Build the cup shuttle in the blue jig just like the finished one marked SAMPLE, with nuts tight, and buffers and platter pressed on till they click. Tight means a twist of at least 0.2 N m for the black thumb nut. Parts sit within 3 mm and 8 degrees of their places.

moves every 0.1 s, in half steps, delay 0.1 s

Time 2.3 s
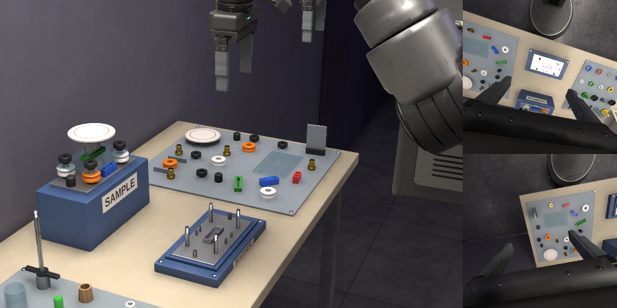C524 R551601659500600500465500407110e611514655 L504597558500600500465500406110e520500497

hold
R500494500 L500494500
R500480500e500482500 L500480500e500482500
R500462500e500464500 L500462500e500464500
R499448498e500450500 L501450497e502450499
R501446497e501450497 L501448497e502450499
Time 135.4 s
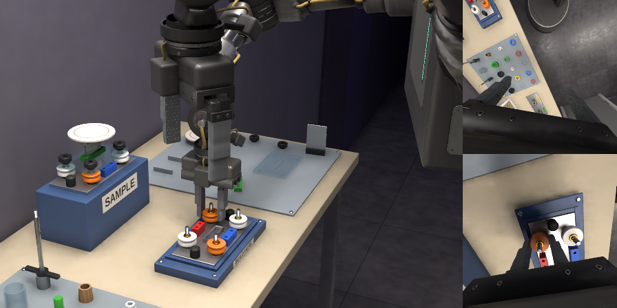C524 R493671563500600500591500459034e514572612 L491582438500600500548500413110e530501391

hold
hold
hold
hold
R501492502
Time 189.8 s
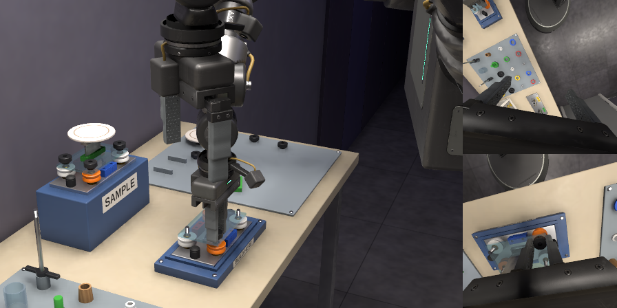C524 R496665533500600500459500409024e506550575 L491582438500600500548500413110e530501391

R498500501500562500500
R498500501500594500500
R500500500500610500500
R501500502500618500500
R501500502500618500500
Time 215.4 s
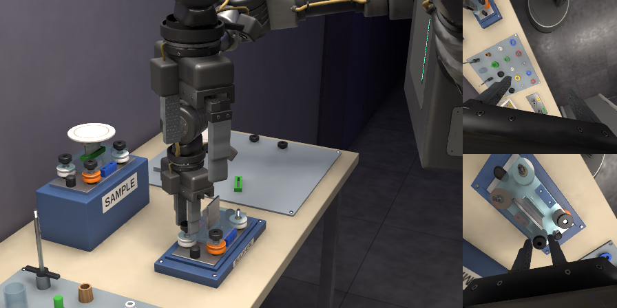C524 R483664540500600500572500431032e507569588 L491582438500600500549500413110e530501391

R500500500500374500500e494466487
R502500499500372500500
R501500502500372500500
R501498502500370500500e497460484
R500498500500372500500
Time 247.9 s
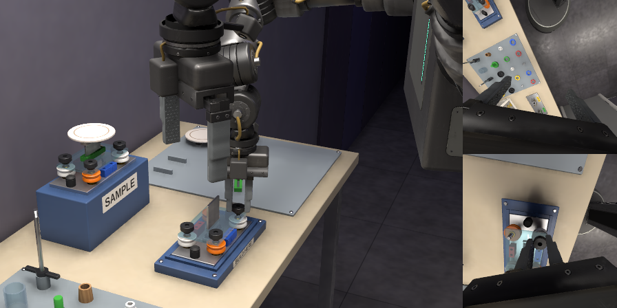C524 R507664558500600500599500484024e513569612 L491582438500600500548500413110e530501391

R504500498500618500500e500502500
R502500499500600500500e497488497
R502500499499560498500
R502500499500524500500
hold
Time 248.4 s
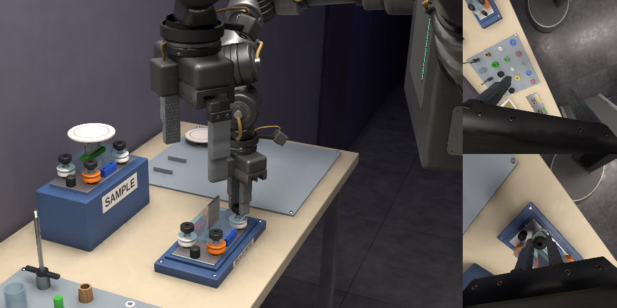C524 R507664558500600500557500418024e513568611 L491582438500600500549500413110e530501391

hold
hold
R502500499500500500510
R502500499499500498508
hold
hold
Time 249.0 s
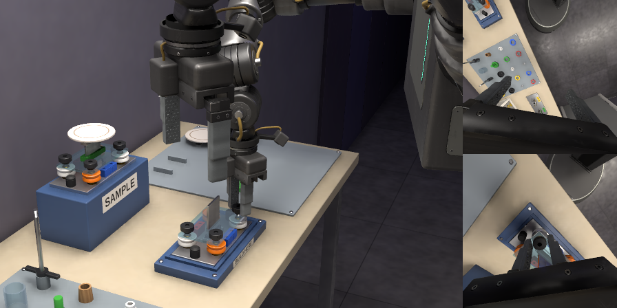C524 R507664557500600500557500418034e513568611 L491582438500600500548500413110e530501391

R498500501500480500500
R498500501501444502500
R497500499499410503500e496482495
R499500498498386501500
R500498500500374500500
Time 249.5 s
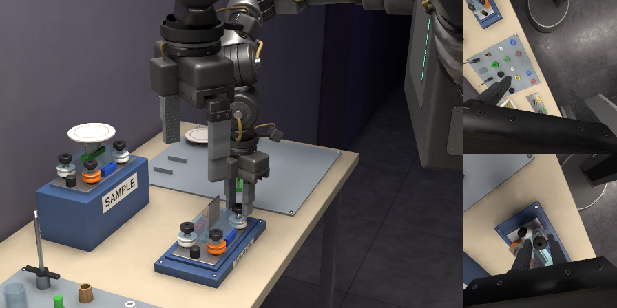C524 R507664557500600500586500450032e512565610 L491582438500600500548500413110e530501391

R501498502500372500500e494474492
R501500502500372500500
R500500500500372500500
R500500500500370500500
R500498500500372500500e493476485 Le499500498
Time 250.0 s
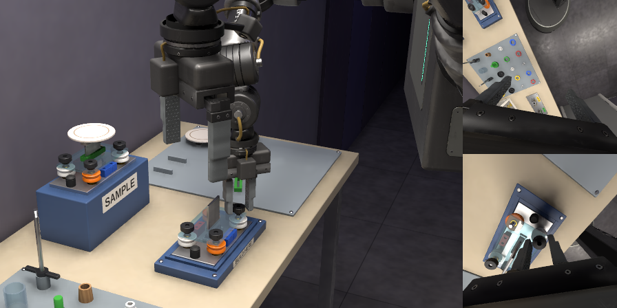C524 R507664557500600500589500546032e511561608 L491582438500600500549500413110e530501391

R499498503501372502500
R500500500498372501500
R500500500500372500500e498492496 Le500500500
R500500500500372500500
R500500500500372500500e498494496 Le500500500
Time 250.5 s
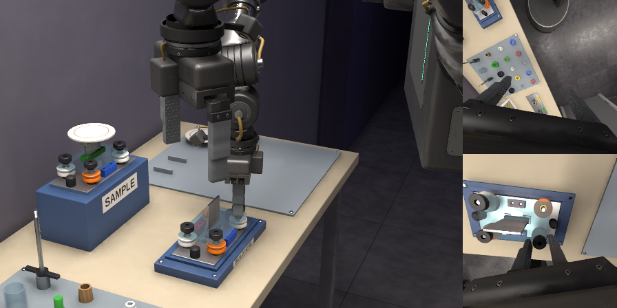C524 R507664558500600500497500600032e510557606 L491582438500600500548500413110e530501391

R500500500500372500500e502504504 Le500500500
R500498500500372500500
R500500500498372501500e502504504 Le500500500
R500500500500370500500e501502502 Le500500500
R500500500500372500500
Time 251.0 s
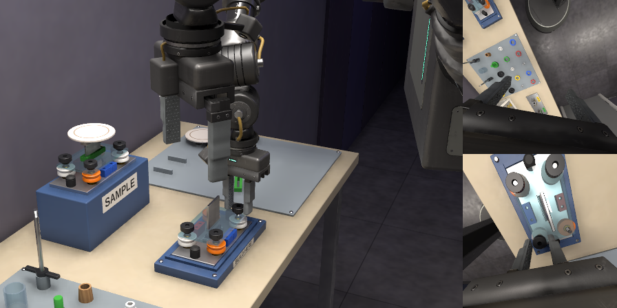C524 R507664558500600500405500531032e510557606 L491582438500600500548500413110e530501391

R500498500500372500500e500500500 Le500500500
R500498500500370500500
R502500499500378500500
R502500499500390500500
R500500500500420500483
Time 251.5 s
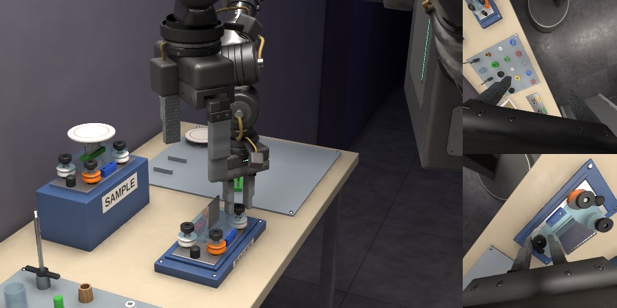C524 R507664557500600500428500430032e510555604 L491582438500600500548500413110e530501391

R500498500500460500500
R501500502500488500500
R500500500
R500500500500520500500
R500500500500556500500
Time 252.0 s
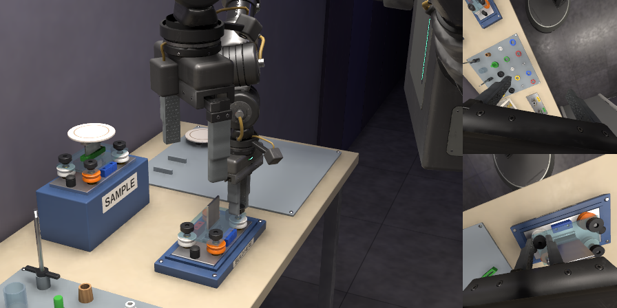C524 R507664557500600500450500414024e509554604 L491582438500600500548500413110e530501391

R500502500500592500500
R500502500500614500500
R501502502500624500500
R501502502500628500500
R501502502500628500500e505522511
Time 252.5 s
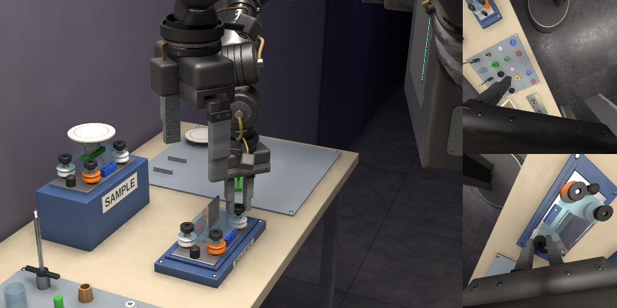C524 R507664557500600500404500473024e510558606 L491582438500600500548500413110e530501391

R501502502500630500500
R501502502500630500500
R501502502500630500500
R501502502500630500500e506518513
R501502502500628500500
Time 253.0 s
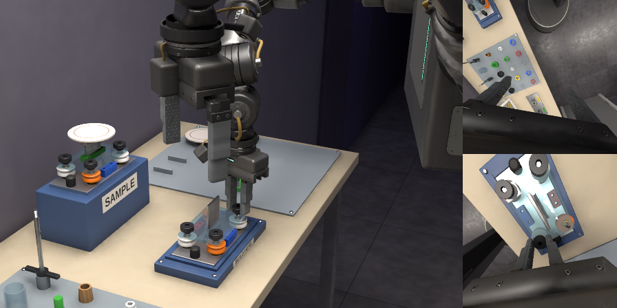C524 R507664557500600500443500582024e512565610 L491582438500600500549500413110e530501391

R501502502500628500500
R503502501500630500500
R503502501500630500500
R503502501500628500500e501502502
R503502501500628500500e497490499
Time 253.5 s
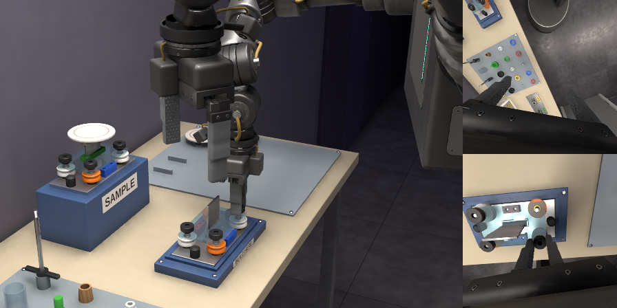C524 R507664557500600500538500592024e513569612 L491582438500600500548500413110e530501391

R502502499500630500500
R502502499500630500500e501504502
R502502499500628500500e498498496
R502502499500628500500
R502502499500630500500e502504504
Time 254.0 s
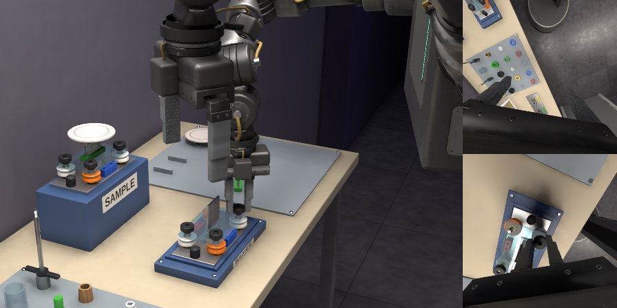C524 R507664557500600500600500495024e513569611 L491582438500600500548500413110e530501391

R502502499500622500500e498496496
R500502500500610500500
R500500500500582500500
R500500500500542500500
hold
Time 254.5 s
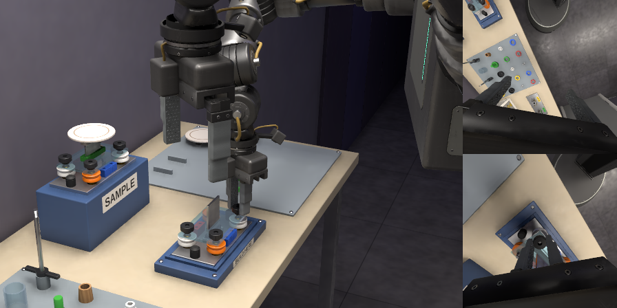C524 R507664557500600500561500421024e513570612 L491582438500600500548500413110e530501391

hold
R500500500500500500510
R500500500500500500508
hold
hold
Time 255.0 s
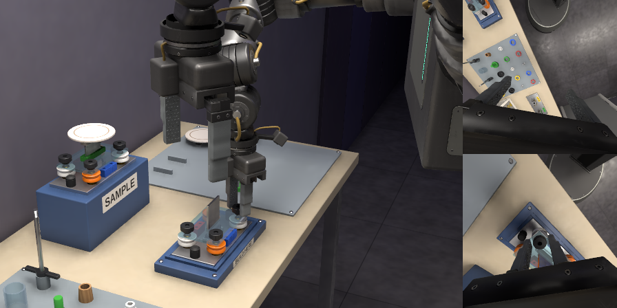C524 R507664557500600500557500418034e513570612 L491582438500600500548500413110e530501391

R500500500500494500500e497490499
R500500500500462500500
R502500499500426500500
R502500499500396500500
R500500500500382500500e495480494
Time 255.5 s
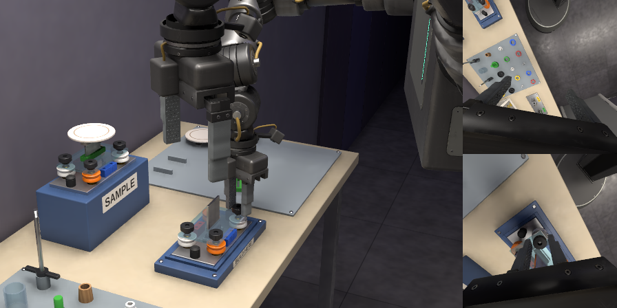C524 R507664557500600500581500442032e513568611 L491582438500600500549500413110e530501391

R500498500498374501500
R501500502500370500500
R501500502500372500500e494474492
R500500500500370500500
R500498500500372500500
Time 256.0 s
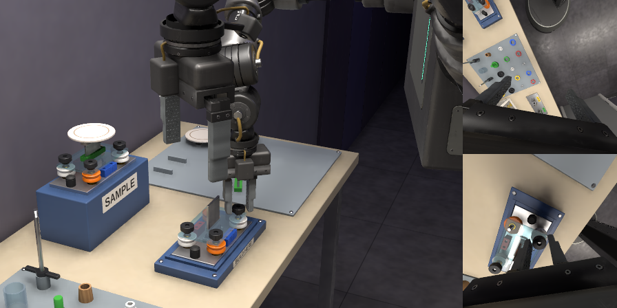C524 R507664557500600500593500536032e511563609 L491582438500600500548500413110e530501391

R500500500500372500500
R500500500498372501500e494476487 Le502500499
R498500501498372501500
R500498500500370500500
R500498500500372500500e499496498 Le500500500
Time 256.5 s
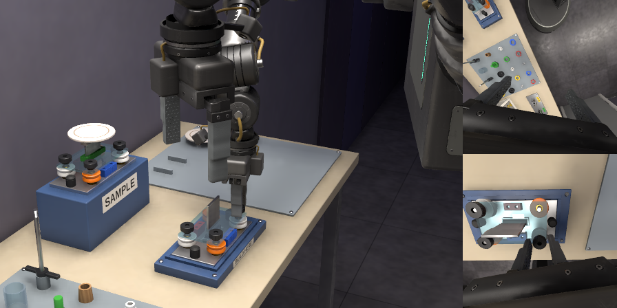C524 R507664557500600500509500600032e510557606 L491582438500600500549500413110e530501391

R500500500500372500500
R500500500498370501500e502504504 Le500500500
R500500500498370501500e502502504 Le500500500
R501500502500372500500
R500500500500372500500e500500500 Le500500500
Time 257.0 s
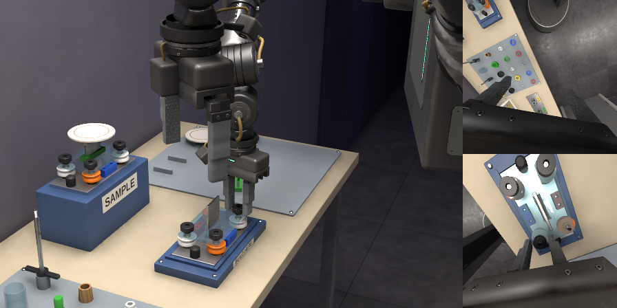C524 R507664557500600500414500551032e510557606 L491582438500600500549500413110e530501391

R499498498500372500500
R500500500500372500500e500498500 Le500500500
R500500500500372500500e502506504 Le500500500
R501500502500384500500
R500500500500402500482
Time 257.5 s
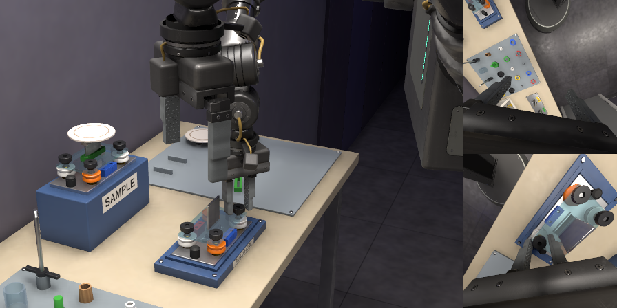C524 R507664557500600500416500446032e510556605 L491582438500600500549500413110e530501391

R500500500500438500500
hold
hold
R500498500500506500500
R500500500500538500500
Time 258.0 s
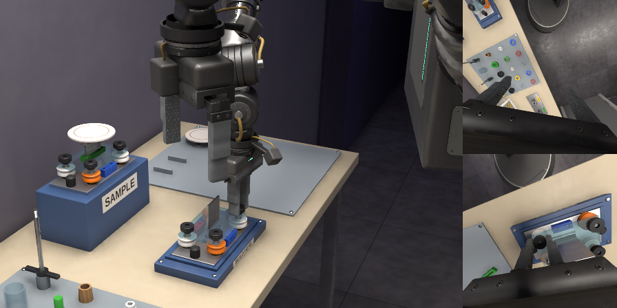C524 R507664557500600500449500414025e510556605 L491582438500600500548500413110e530501391

R500500500500574500500
R500500500500604500500
R500500500500620500500
R500500500500628500500
R500500500500630500500e505520511
